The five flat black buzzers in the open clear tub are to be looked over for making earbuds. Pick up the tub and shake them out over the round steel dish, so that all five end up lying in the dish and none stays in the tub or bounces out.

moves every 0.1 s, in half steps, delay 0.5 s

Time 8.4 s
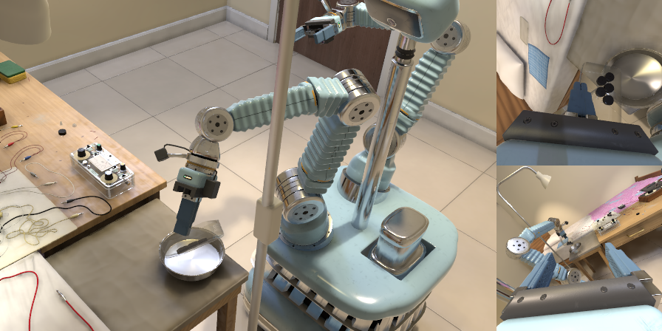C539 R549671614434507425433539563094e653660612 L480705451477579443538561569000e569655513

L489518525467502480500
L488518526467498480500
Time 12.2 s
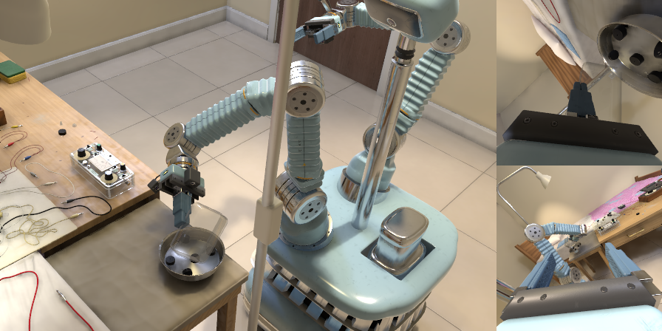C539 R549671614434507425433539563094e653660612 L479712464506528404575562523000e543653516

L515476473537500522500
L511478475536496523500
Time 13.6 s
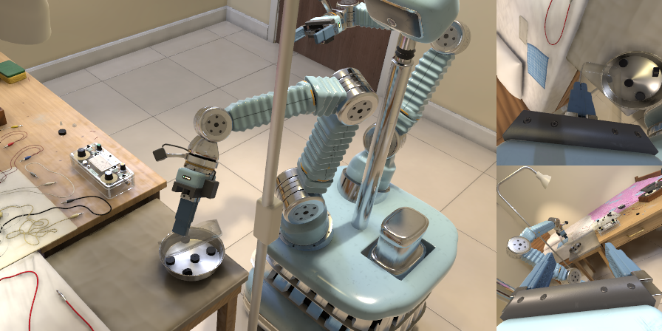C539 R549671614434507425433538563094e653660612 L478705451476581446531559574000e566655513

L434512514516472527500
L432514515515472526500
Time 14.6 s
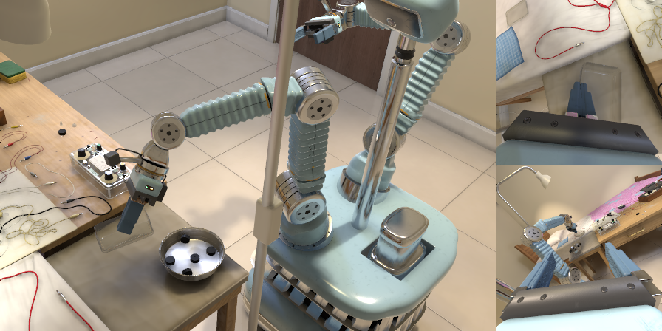C539 R549671614434507425433539563094e653660612 L447713458463581454466534588000e544654509

L489556501513486519500
L497550500
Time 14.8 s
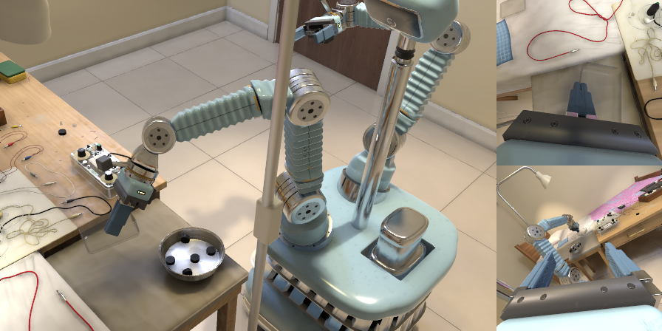C539 R549671614434507425433539563094e653660612 L440716459459579455455525586000e539655508

L502534501
L502518501
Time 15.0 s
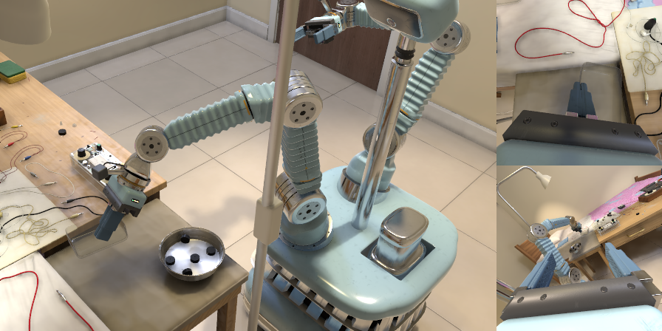C539 R549671614434507425433539563094e653660612 L435722459455578456446515583000e535655507

L503504500
L503498500500500500518
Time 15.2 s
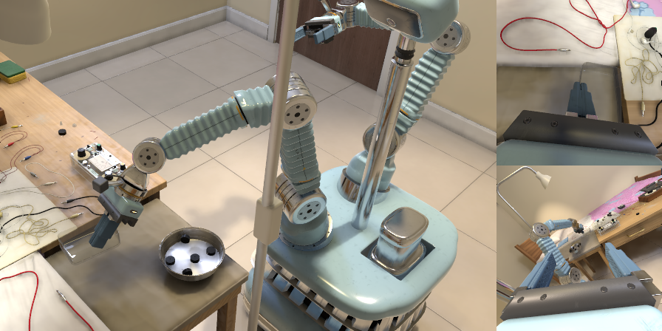C539 R549671614434507425433539563094e653660612 L432728460451576458439504579000e533656506

hold
hold
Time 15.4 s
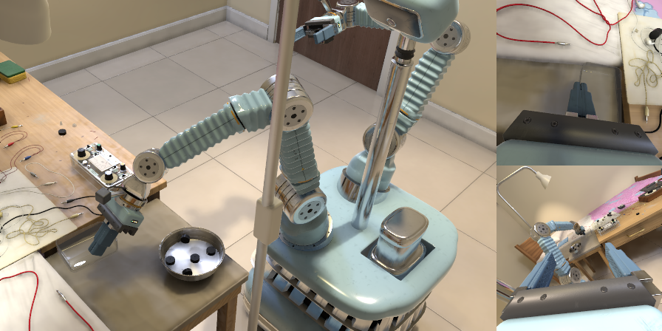C539 R549671614434507425433539563094e653660612 L431734460449575458437500577000e531657506

hold
L503492500
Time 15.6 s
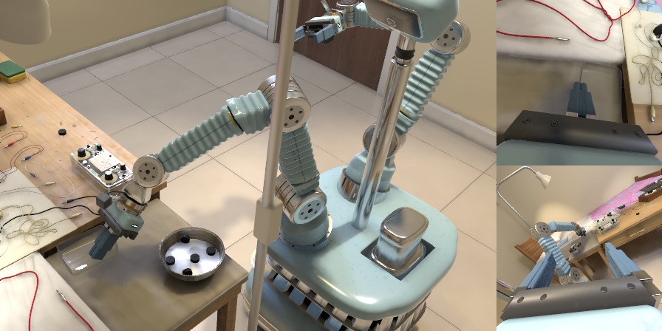C539 R549671614434507425433539563094e653660612 L431736460449575458437500578000e530657505

L510472506
L519446514500500500508e533488523
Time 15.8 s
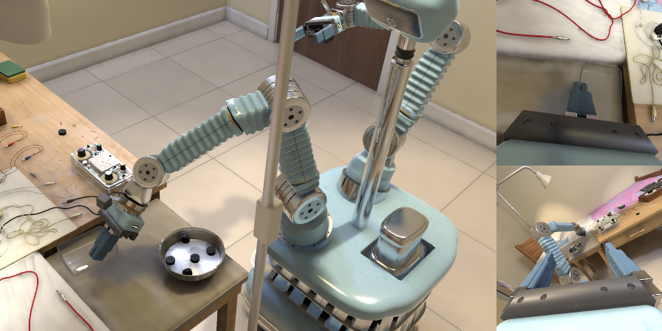C539 R549671614434507425433539563094e653660612 L431736460449575458437500578008e530657505

L528418522
L536402526500500500540
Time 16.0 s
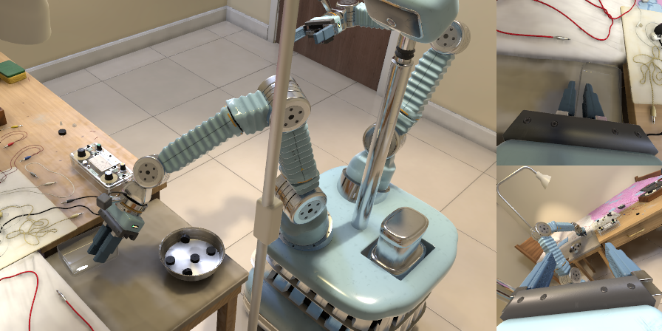C539 R549671614434507425433539563094e653660612 L431736460449575458437500578018e530657505

L534404527502500501540
L530418523500500500535
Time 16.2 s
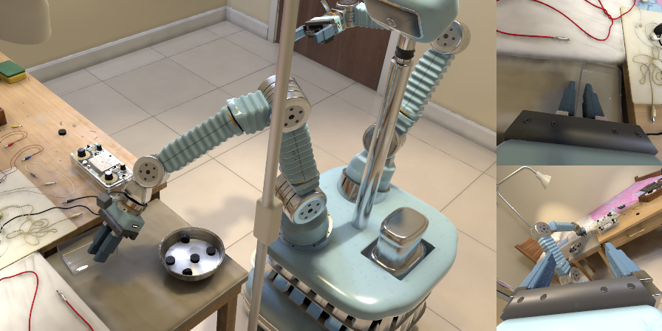C539 R549671614434507425433539563094e653660612 L431736460449575458437500578018e530657505

L518448513
hold
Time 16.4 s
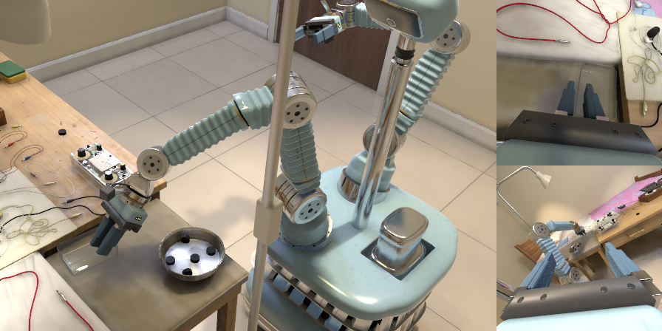C539 R549671614434507425433539563094e653660612 L433730462449575458437500578026e533656507

hold
L500498500
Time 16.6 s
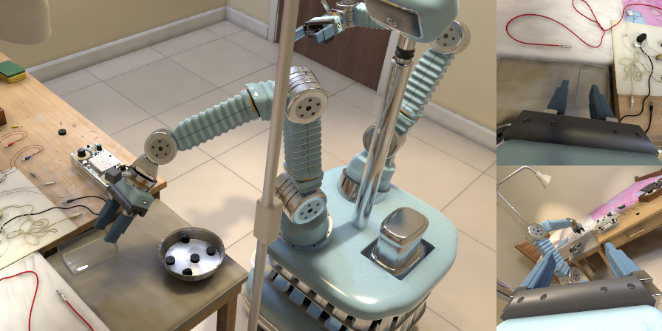C539 R549671614434507425433539563094e653660612 L437720465449575458437500578047e539654510

hold
hold
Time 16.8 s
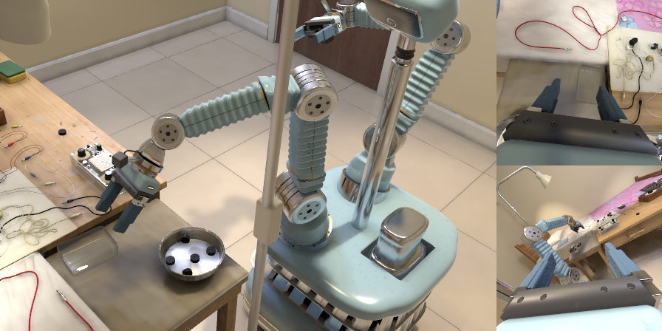C539 R549671614434507425433539563094e653660612 L440712467448575458437500578075e545653512

hold
hold
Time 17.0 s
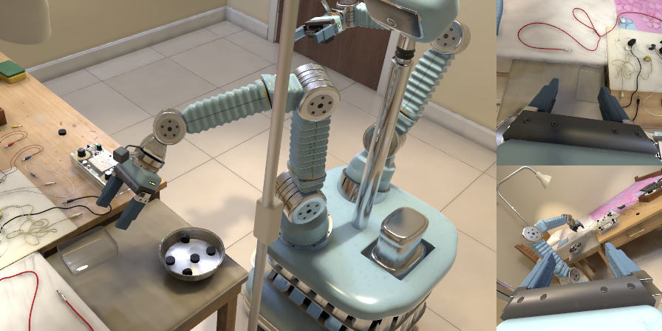C539 R549671614434507425433539563094e653660612 L440711467449575458437500578075e546653512

hold
hold
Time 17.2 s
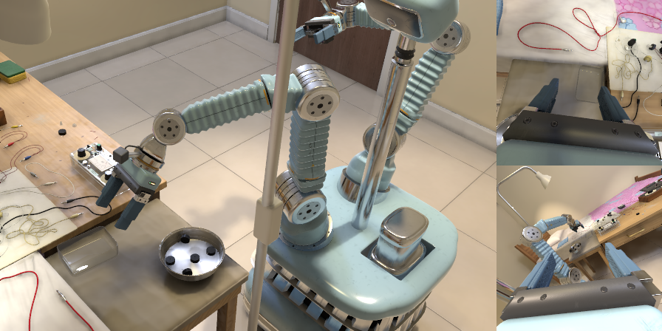C539 R549671614434507425433539563094e653660612 L440711467449575458437500578075e546653512

hold
hold
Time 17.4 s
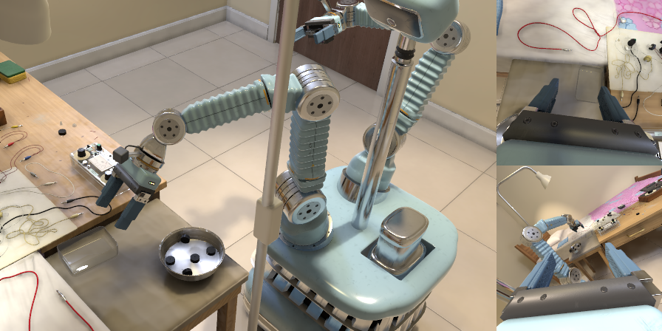C539 R549671614434507425433539563094e653660612 L440711467449575458437500578075e546653512

hold
hold
